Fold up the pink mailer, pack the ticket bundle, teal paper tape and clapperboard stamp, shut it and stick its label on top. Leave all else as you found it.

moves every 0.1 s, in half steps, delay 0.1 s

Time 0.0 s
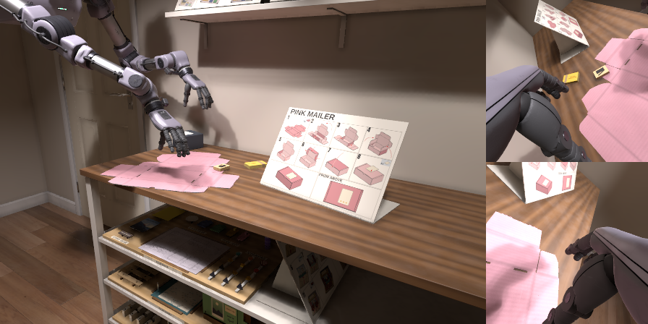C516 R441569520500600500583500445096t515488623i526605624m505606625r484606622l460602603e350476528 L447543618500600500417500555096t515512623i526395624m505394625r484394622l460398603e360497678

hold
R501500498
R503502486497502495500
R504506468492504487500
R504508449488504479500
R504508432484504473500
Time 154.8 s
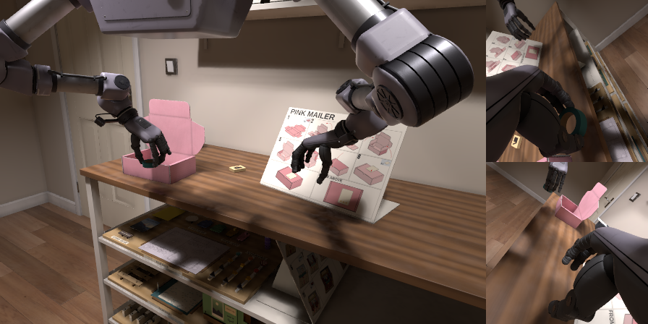C516 R541567456484598513425479563058t515510624i524583625m505583625r486583622l464584609e557502359 L424572492507598518406500535038t515484625i522432626m505429625r488437622l464413610e350499435

B462519571
B465517566
B470515556
B474513547
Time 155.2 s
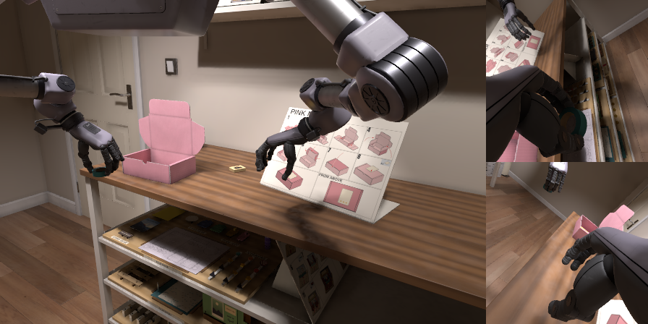C516 R516567459481598509413479544058t515510624i524583625m505583625r486583622l464584609e554502371 L394572467503598519401500512038t515484625i522432626m505429625r488437622l464413610e335499392

Lt503490499m500501500 B480511538
B486508528
B492504515
hold
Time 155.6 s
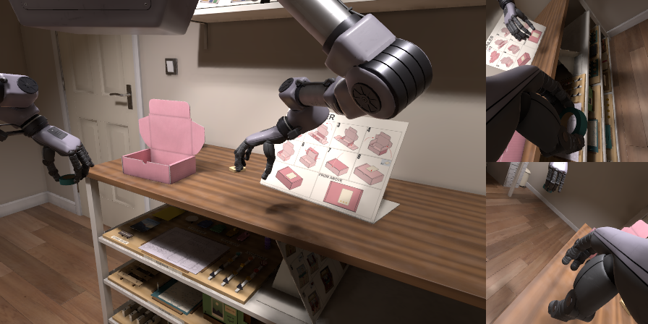C516 R506567459480598507409479535058t515510624i524583625m505583625r486583622l464584609e553502374 L383572455501598519400500502039t516484625i522432626m505429625r488437622l464413610e333499377

hold
Lt500489499
hold
hold
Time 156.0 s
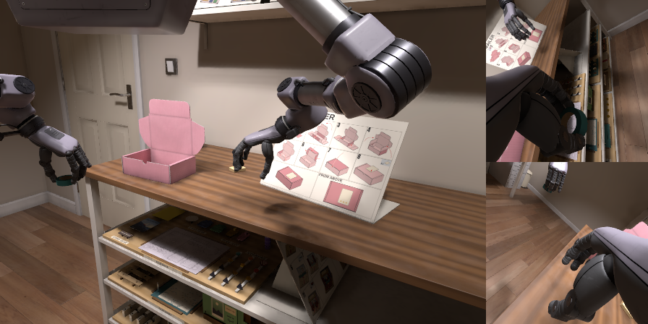C516 R506567460480598507408479534058t515510624i524583625m505583625r486583622l464584609e553502374 L383572454501598519400500502039t516484625i522432626m505429625r488437622l464413610e333499376

L523502546500506500500
L543502592500514500500
L559500614500516500500
L557500614500516500500t502487498i499510498m500502500
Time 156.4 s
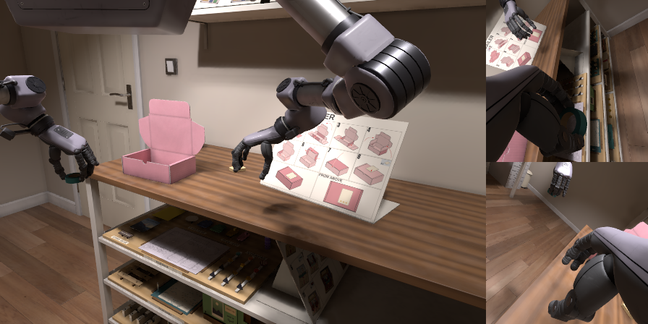C516 R506567459481598507408479534058t515510624i524583625m505583625r486583622l464584609e553502374 L389572466502598519400500508039t515484625i522432626m505429625r488437622l464413610e352519387

L555500609500516500500t502485497i499511497m500503499
L557500614500518500500
L557500614499518502500t501486498
L554502611499516502500
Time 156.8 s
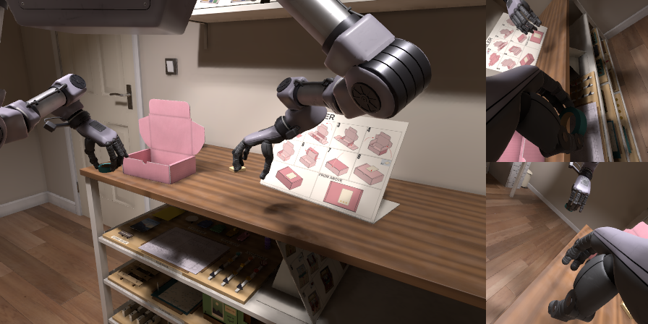C516 R506567459481598507408479534058t515510624i524583625m505583625r486583622l464584609e553502374 L399573487504598519402501519038t516483624i522432626m505429625r488437622l464413610e372532407

L554502611500516500500
L553500608502516501500
L554500611502516501500
L555500609500516500500
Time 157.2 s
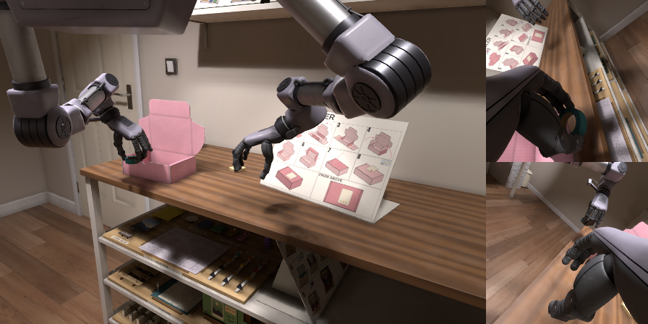C516 R505567459480598507408479534058t515510624i524583625m505583625r486583622l464584609e553502374 L413573514507598518406500533038t515484624i522432626m505429625r488437622l464413610e392531441

L555504609502516501500
L551510601502514501500
L541538573502510501500
L529566541
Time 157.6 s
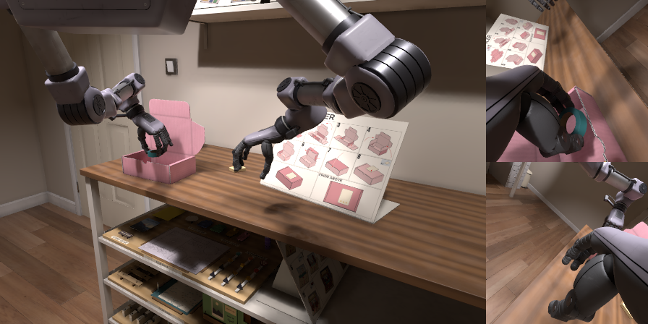C516 R506567459480598507408479534058t515510624i524583625m505583625r486583622l464584609e553502374 L423574534509598517410501543038t515484624i522432626m505429625r488437622l464413610e399523460

L518584515
L513580506
L506566502
L500548500
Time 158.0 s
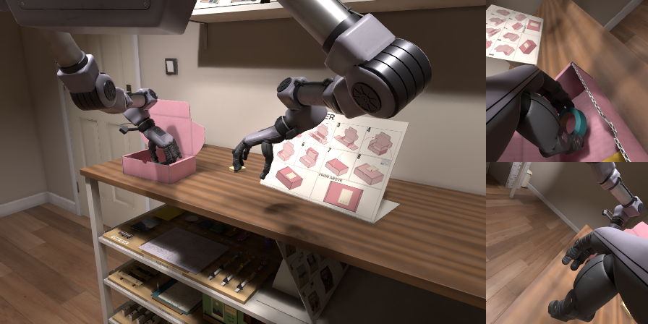C516 R506567459480598507408479534058t515510624i524583625m505583625r486583622l464584609e553502374 L428590540509598517410500545038t515484624i522432626m505429625r488437622l464413610e401516471

L499528497500500500500
hold
Lt503488499i499509498m500502500
Lt503490499i499508498m500501500
